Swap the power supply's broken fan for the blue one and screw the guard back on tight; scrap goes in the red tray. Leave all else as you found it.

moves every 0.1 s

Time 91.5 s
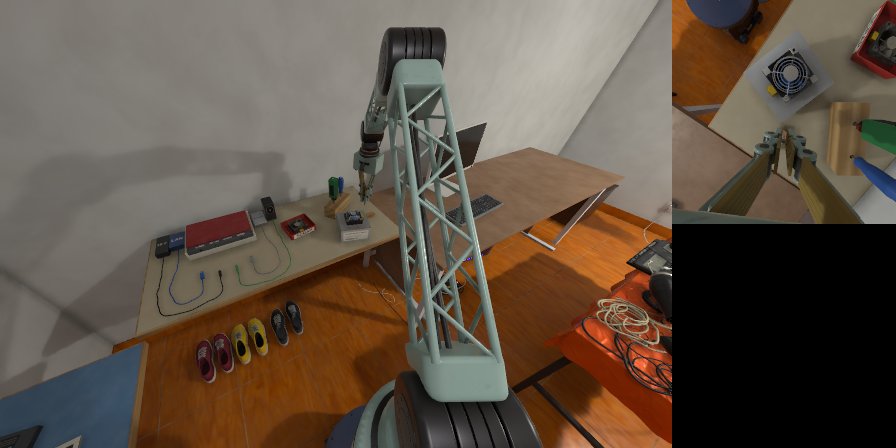C539 R536658495500600502418499558008e537509395

R470468455
R467478451
R466488449
R467498450
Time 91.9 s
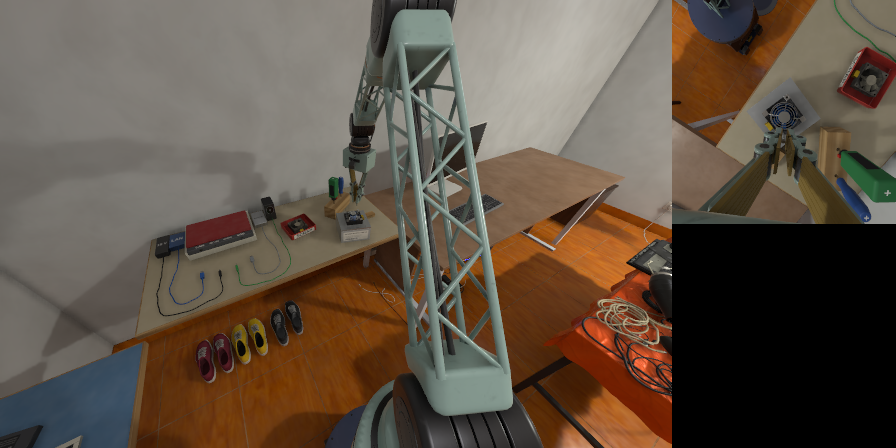C539 R522648475501600502418499558008e529491380

R470506455
R479512469
R489514483
R496512493
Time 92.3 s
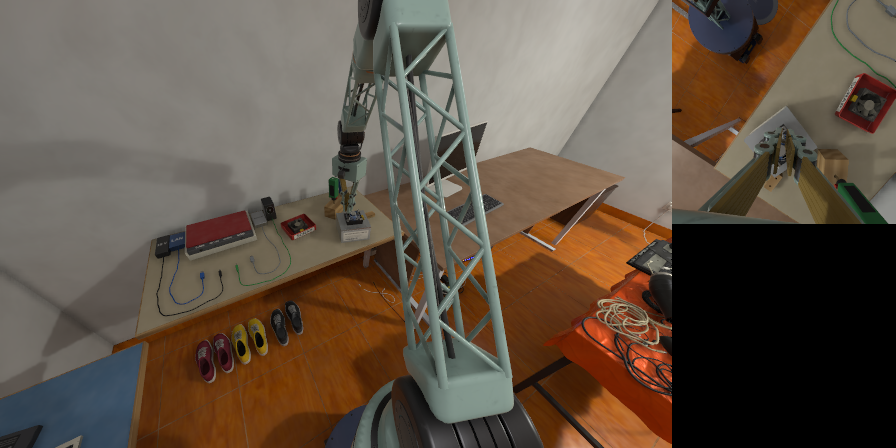C539 R513652461501600501418500558008e524486375

R498507496
hold
hold
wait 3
R500501500
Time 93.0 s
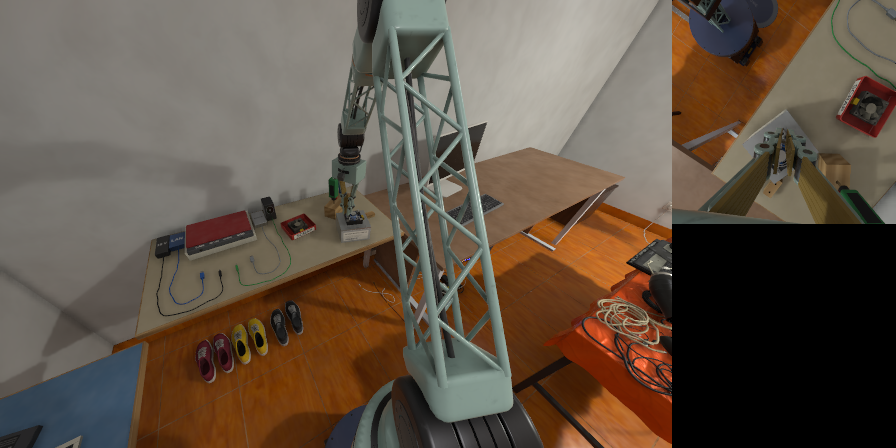C539 R512653460500600500418500558008e524487376

R500503500
R500505500
R500505500
R500504500
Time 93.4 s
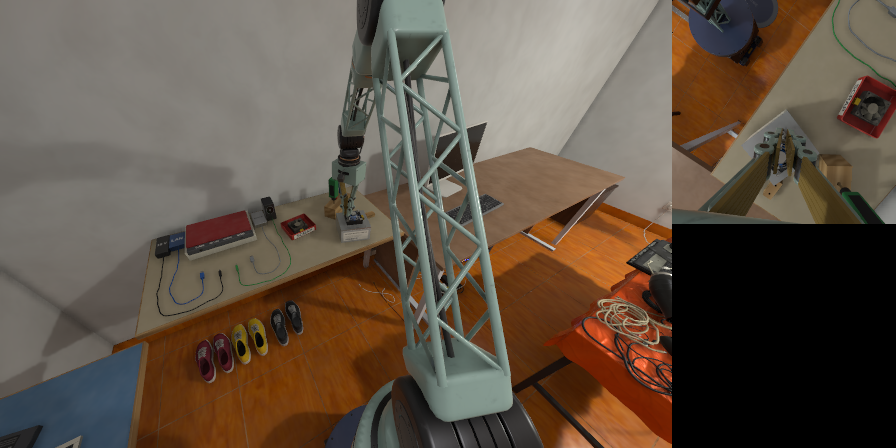C539 R512655460500600500418500558008e524488377

R500504500
R500505500
R500505500
R500504500
